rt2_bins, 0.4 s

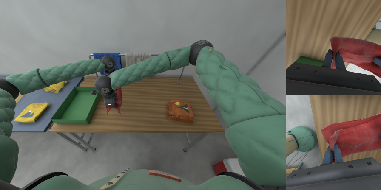R 537 202 213, 12 2 -99, 98 16 12, 8. L 711 230 212, -12 -2 -99, -98 -16 12, 13. Base. Head 0 46. Camera 145 5 730, 69 0 -73, 0 -100 0

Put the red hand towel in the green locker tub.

0 146 128 149 130 127 166 243 140 153 149 127 129 166 236 128 128 128 128 128
